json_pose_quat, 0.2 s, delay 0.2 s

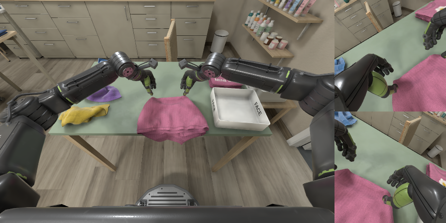R 575 -85 85, -8 26 -96, 99 10 -6, 33, tips 15 23 124, 21 71 126, 4 71 125, -13 71 121, -28 74 109. L 575 74 87, -9 -26 -96, -99 13 6, 34, tips 15 -22 124, 21 -71 125, 4 -71 125, -12 -72 122, -28 -73 109. Base. Head 0 52. Camera 99 0 520, 61 0 -79, 0 -100 0
{"right": {"position": [0.575, -0.085, 0.085], "rotation": [0.118, -0.668, -0.731, -0.069], "gripper": 0.033, "thumb": [0.015, 0.023, 0.124], "index": [0.021, 0.071, 0.126], "middle": [0.004, 0.071, 0.125], "ring": [-0.013, 0.071, 0.121], "little": [-0.028, 0.074, 0.109]}, "left": {"position": [0.575, 0.074, 0.087], "rotation": [0.121, 0.656, -0.742, 0.068], "gripper": 0.034, "thumb": [0.015, -0.022, 0.124], "index": [0.021, -0.071, 0.125], "middle": [0.004, -0.071, 0.125], "ring": [-0.012, -0.072, 0.122], "little": [-0.028, -0.073, 0.109]}, "base": [0.000, 0.000, 0.000], "head": [-0.001, 0.906]}

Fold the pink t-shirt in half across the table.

{"right": {"position": [0.553, -0.099, 0.098], "rotation": [0.087, -0.683, -0.724, -0.054], "gripper": 0.034, "thumb": [0.015, 0.022, 0.125], "ring": [-0.013, 0.073, 0.121]}, "left": {"position": [0.554, 0.085, 0.099], "rotation": [0.093, 0.668, -0.736, 0.056], "gripper": 0.035, "index": [0.021, -0.072, 0.125], "little": [-0.028, -0.074, 0.109]}}
